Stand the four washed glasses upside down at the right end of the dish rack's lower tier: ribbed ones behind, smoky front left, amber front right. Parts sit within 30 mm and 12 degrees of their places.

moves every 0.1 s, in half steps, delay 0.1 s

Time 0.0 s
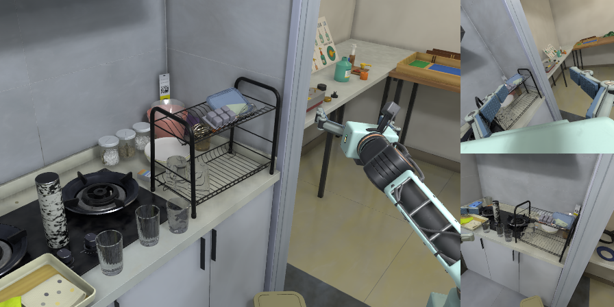C529 R576613496499506600600510500138e613635351

hold
B502497500
B507490500
B512482500
B515478500
B515478500
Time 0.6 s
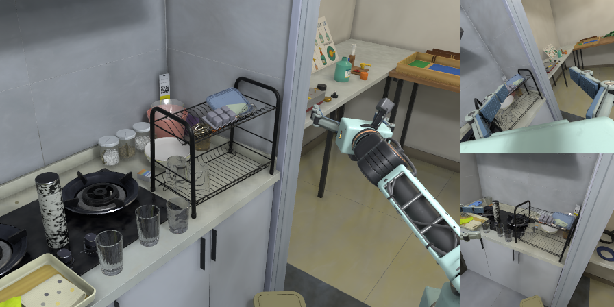C529 R574613502499506600600510500138e612635356

B511483500
B505492500
hold
hold
hold
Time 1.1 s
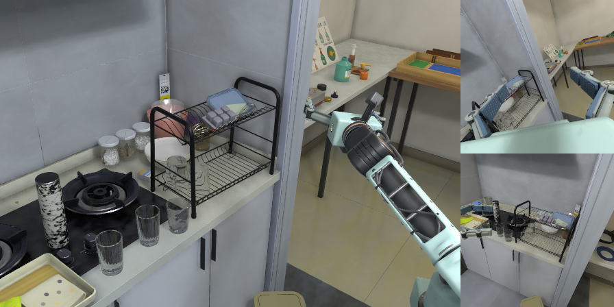C529 R572613509499506600600510500138e609635364

hold
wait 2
R497502502
R491506505498496501500
R484510512497492502500
R480514517495490503500
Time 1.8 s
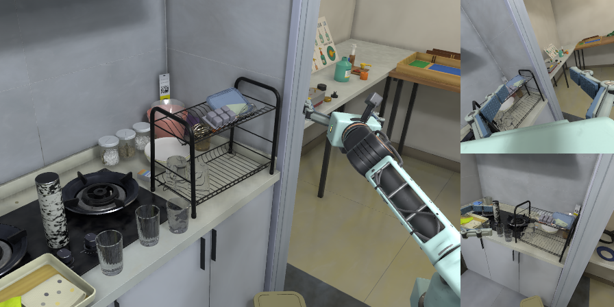C529 R571613509498506600599510501138e609635364

R472518519493488504500
R465522520491486505500
R459526521490484506500
R453528523488480507500
R448532521487478510500
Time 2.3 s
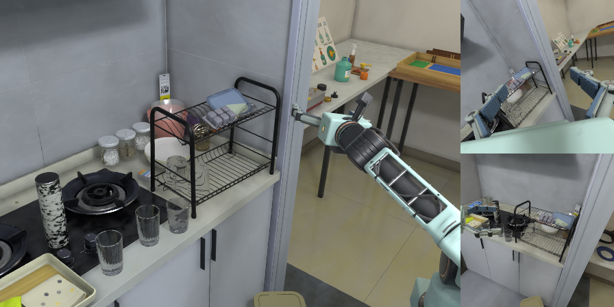C529 R563619515486513598598515512138e612625369

R445536521486478513500
R438538517485476514500
R434540513484474516500
R433538509483474519500
R432536503483474519500
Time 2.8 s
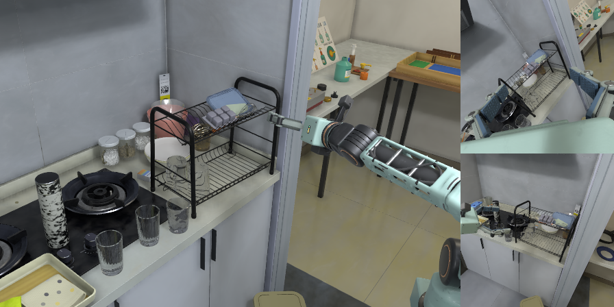C529 R546629520463523590591529530138e617608382

R432536498483474522500
R428530491479476528500
R423516480474478538500e536446590
R415496462465480555500e549448599
R410476446451484570500e550456601
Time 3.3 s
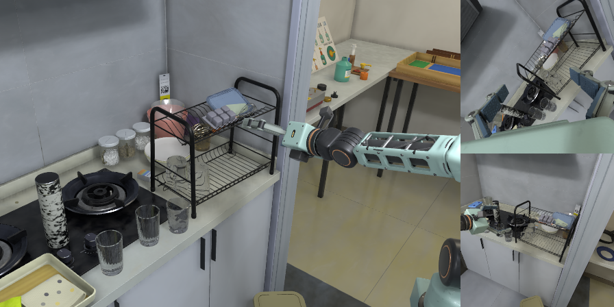C529 R527636518438526574571557540138e625593402

R409464435437488578500e542464600
R416466436429492576500e532474602
R425478442424496572500e517482604
R433496449422498564500e501488601
R439514455423502554500
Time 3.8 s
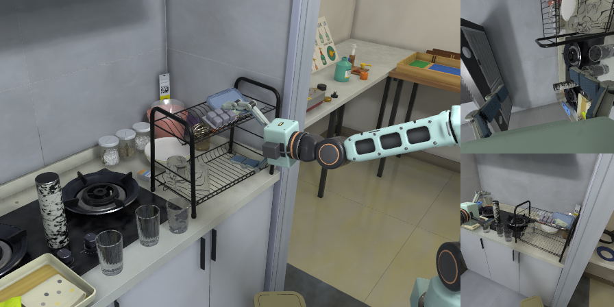C529 R504629502419512557511599493138e634585428

R446530460427506545500
R453544460429508537500e464508574
R458556460432510530500e458512559
R463568457435512524500e451516552
R469574458441514518500e449518544
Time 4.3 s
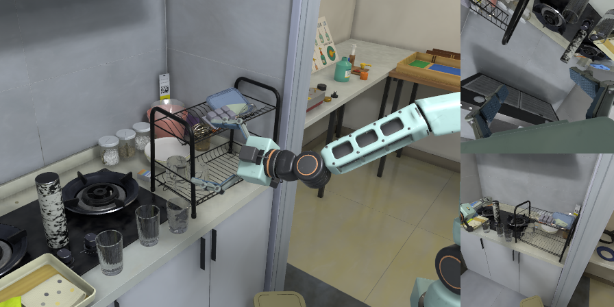C529 R490638490417516553469566432138e626586451

R478576458449514511500e449518536
R482576457456514507500e452518528
R487572459461514504500e455518522
R492566463466512501500e461518516
R497556467473510502500e467516510
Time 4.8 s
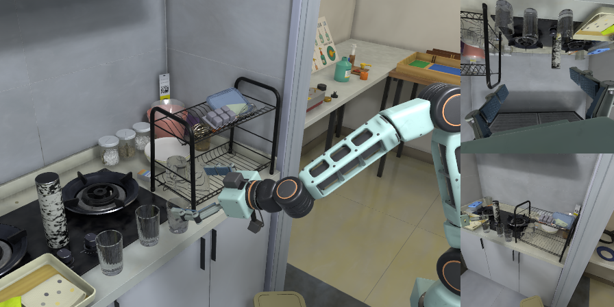C529 R484658479422532553452524415138e612591461

R498546473479508500500
R500534479486506499500
R500520488492504498500
hold
hold
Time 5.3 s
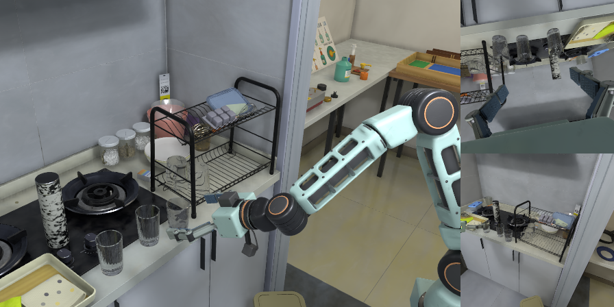C529 R484670473425541552446508416138e605594463

R500500500500500500500
hold
R500502500500500500460
R496512505501504502460
R488528512500508504460
R477550520503516510460
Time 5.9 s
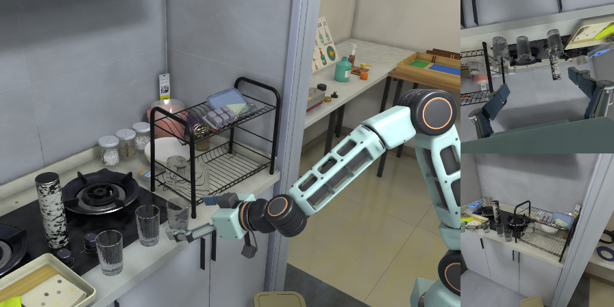C529 R483671473426541553445508417128e603595463

R469572530505524513466
R460590535507528517500
R459598540510530517500
R458596543510528517500e393616500
R457592546512526516500e407620496
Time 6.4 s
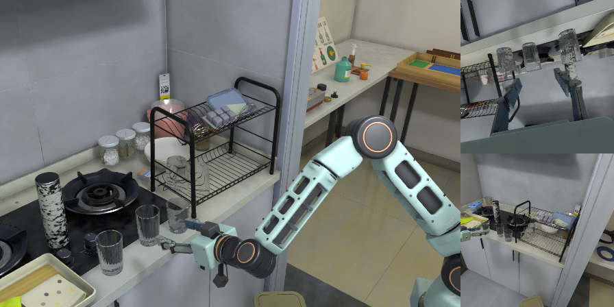C529 R474691481436529571427504432081e577615467

R457578553511520515500
R456560556509510511500
R464540553507504508500
R473524541505500504500
R484510523
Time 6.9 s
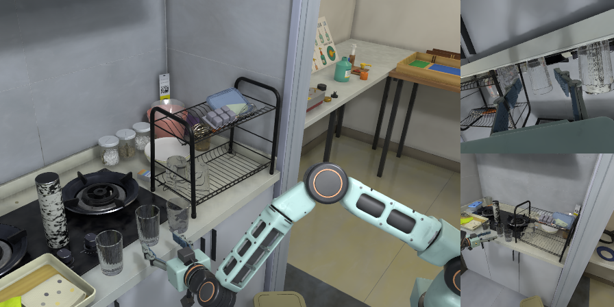C529 R464709494445516582417500445081e560641466

R494502510
R499500503500500500500
hold
R500500500
R499494503503500501500
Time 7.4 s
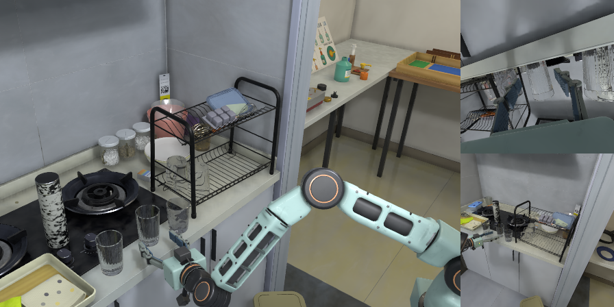C529 R460712498445514582417500445081e559644466

R496488505506500503500
R488494512511500507500
R482506524519500512500
R476516535522500515500
R474516538520498514500
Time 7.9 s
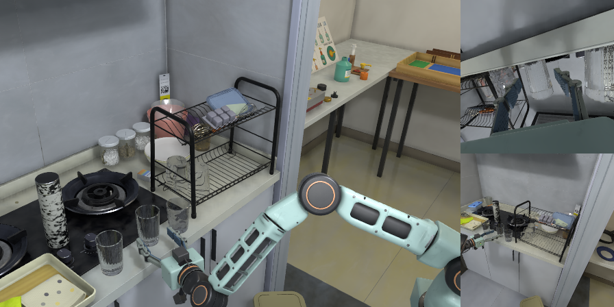C529 R458711502445504583417500445081e557649465

R476512537513498511500
R479508531507498505500
R486504520504500502500
R493500508
hold
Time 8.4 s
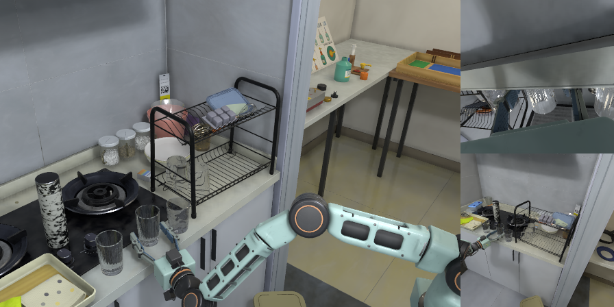C529 R452714511445490583417500445081e554662464

hold
R502500499500498500460
R500500500500500500460
R501500502500500500460
R500500500500500500460
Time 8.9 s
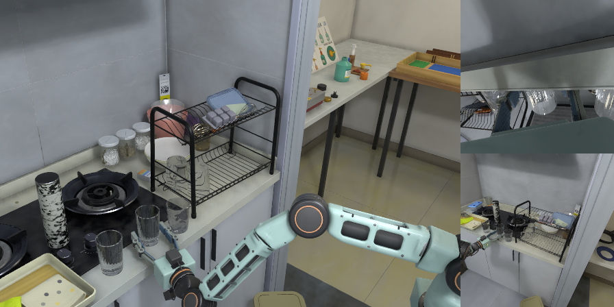C529 R452714511445489583417500444069e554662464

R500500500500500500460
R500500500500500500490
R500500500500500500490
R500500500500500500490
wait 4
R500480500
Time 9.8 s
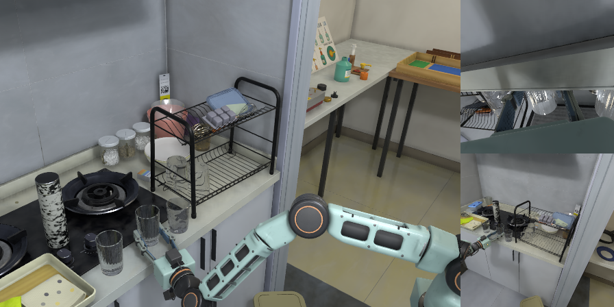C529 R452714511445489583417500444058e554662464

R502456496e510464508
R518438476498500497500e514438508
R536438451496502493500
R555448431497502488500
R573462430500502477500
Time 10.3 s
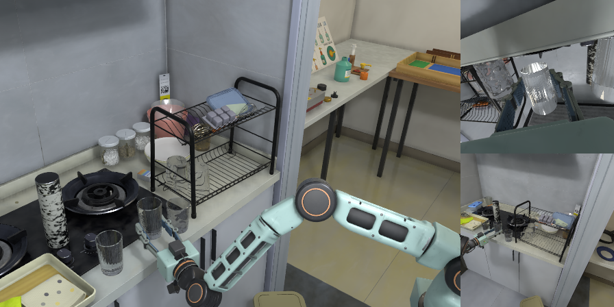C529 R456703505444493583417501444058e557649465

R590472475513504458500
R601476531527504440500
R598482573534504431500e555422519
R590486591538504429500e554436522
R584490597538502429500e551444516
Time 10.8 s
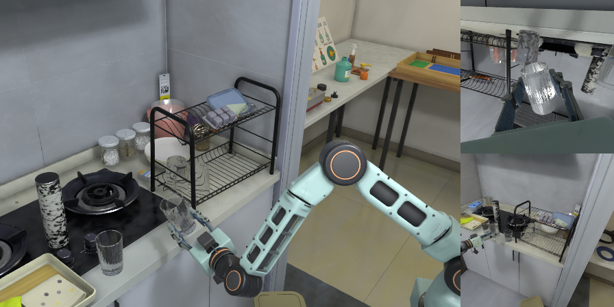C529 R480695504445504583427545449058e569624466

R584488597536500430500e551446512
R586488596536498430500e552450509
R586488596536498430500e551456507
R585488594534496431500e548462507
R585486594534496431500e545464506
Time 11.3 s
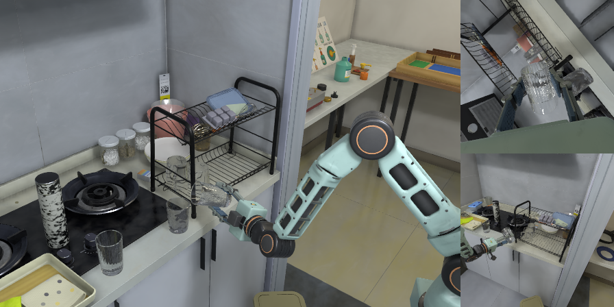C529 R503692530448510585476594475058e583610469

R585488594534494431500
R582488593533494430500
R581488592531492431500
R584488592531490431500
R580490590534488431500e531492517
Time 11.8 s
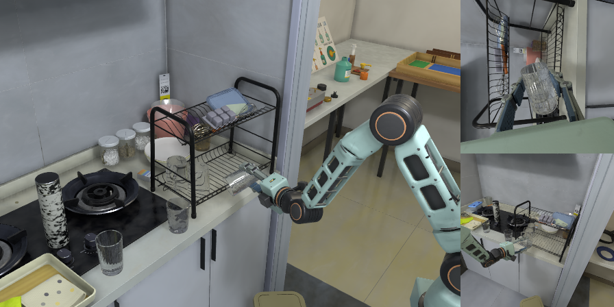C529 R526689556451516586542591507058e595602471

R573490589539484431500
R561490585542478434500
R548492574543472438500
R528496560545468446500
R516500546544468453500
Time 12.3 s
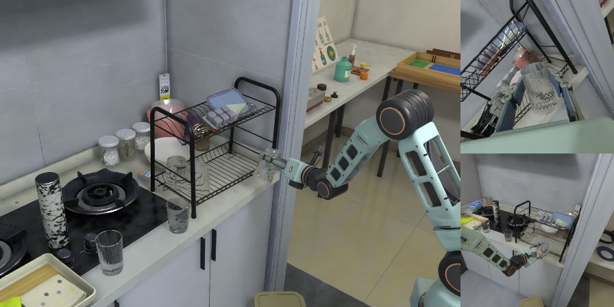C529 R544687580446517583581539545058e600602477

R506502534536474467500
R503500521524482481500e499520531
R502500511513492490500
hold
R499498498
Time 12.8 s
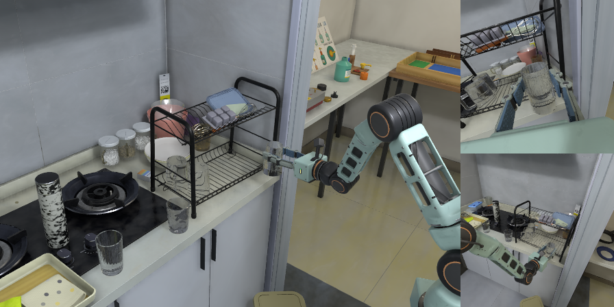C529 R547687589434511574575500567058e599608486

hold
hold
hold
R492490507
R481482516
R465488535
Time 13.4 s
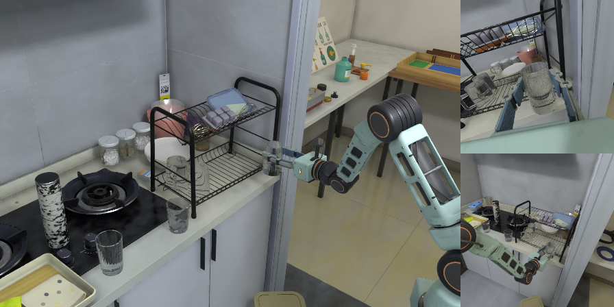C529 R546686589434510574575500566058e599608486

R451498552
R442504564
R442502567
R442504564
R445508560e483548535
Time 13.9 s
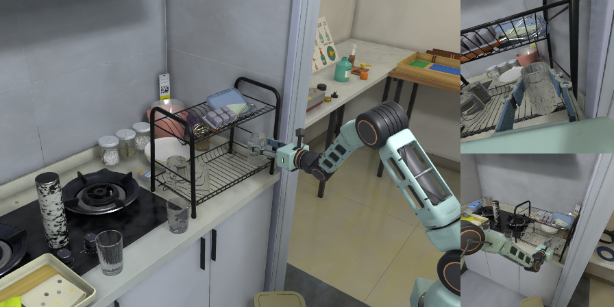C529 R533685603434511574575500567058e594616491

R446514559
R453518558
R451520554
R452522553
R459524545
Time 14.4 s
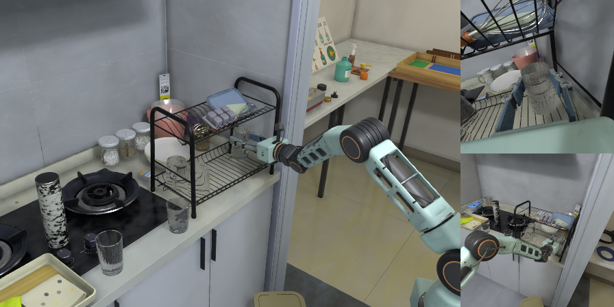C529 R518689620434511574575500567058e589631500

R467524535
R482522520
R494520506
R500510500
R500502500
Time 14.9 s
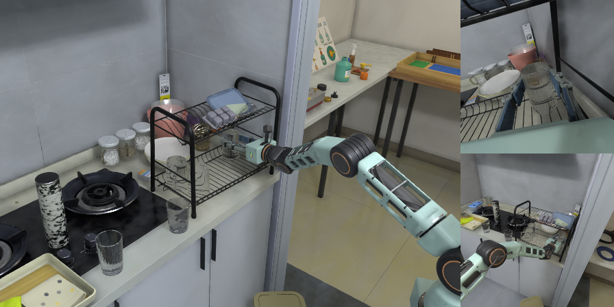C529 R511695628434511574575500566058e586644506

hold
hold
R500500500500500500516
hold
hold
hold
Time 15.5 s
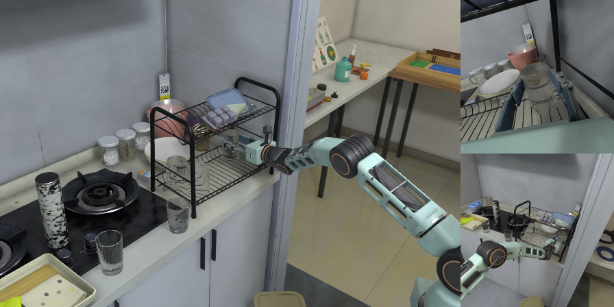C529 R511695628434510574575500566064e586644506

hold
hold
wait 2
R513500483500500500506
R528498465
R541494448e509442476
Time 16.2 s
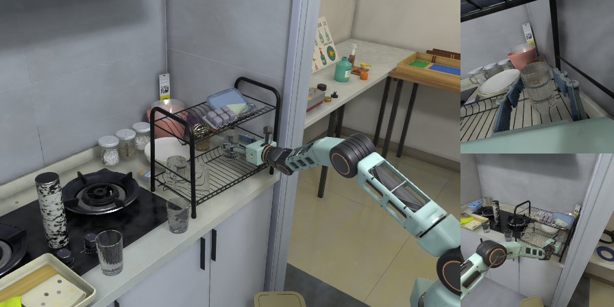C529 R512696626434511574575500566076e586643505

R553496437
R567492424
R576490412
R578488408500498500500e529428462
R571490408498496504500
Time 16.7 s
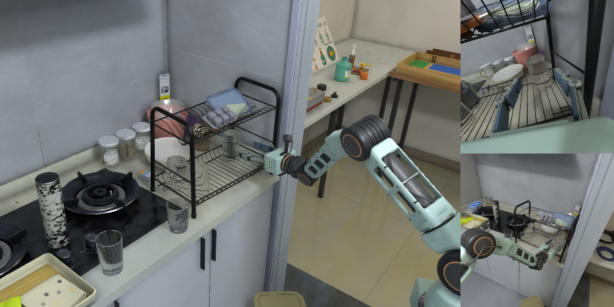C529 R526694610434510575575500566080e589625496

R537494397484490516500
R501500386470482532500
R460506391457474541500
R432510396447468545500
R421512396442468543500e522500517
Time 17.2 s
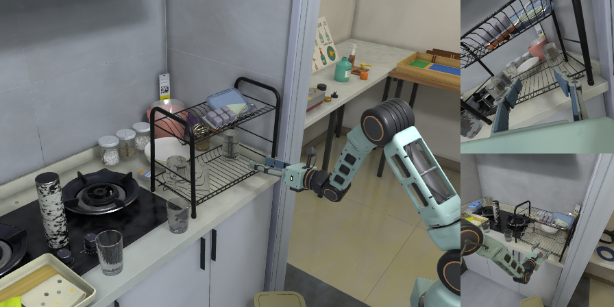C529 R534693579423510564563529572080e597612490

R419510397437468539500
R420510399434466534500
R422510397434466529500
R423510396432472526500
R423510396430476520500
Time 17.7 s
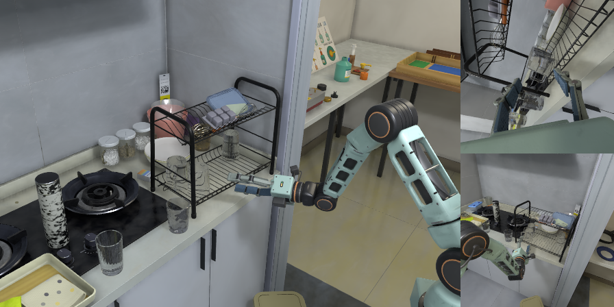C529 R515696554407508535528579555080e600614494

R424510394430482515500
R428510396431490513500
R428510396432496510500
R430508395432502507500e480506489
R433508398436510505500e476504482
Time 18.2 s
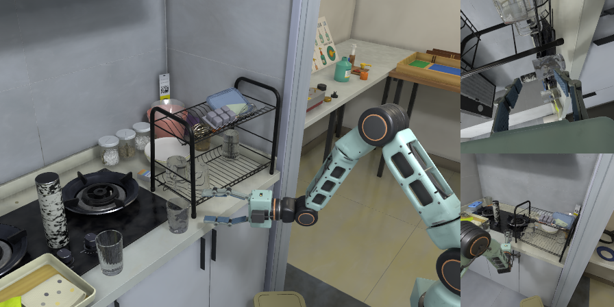C529 R492699522401507514506599489080e596616493

R434508395434518506500e466504474
R433506393435526508500
R435506392435532508500
R437506396437536511500
R437508396436540514500e432536451
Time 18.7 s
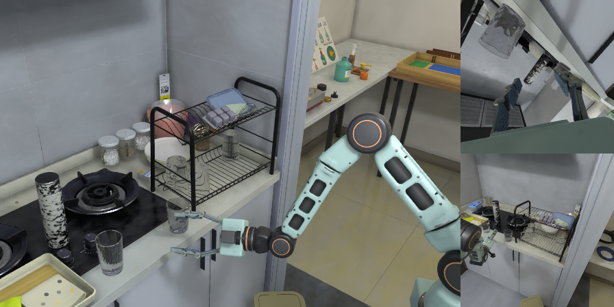C529 R474701493404512526491574433080e585618485

R435512404438542517500e428552456
R433514417441540523500e426568457
R429524449446532527500
R430530487456522528500
R444526512468512525500
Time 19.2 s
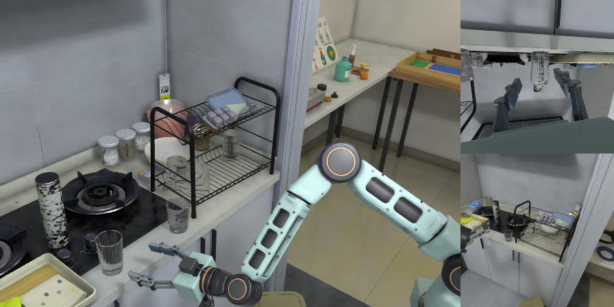C529 R457704470414517549456527414080e566634473

R464518518482504517500
R482508517493500508500
hold
hold
hold
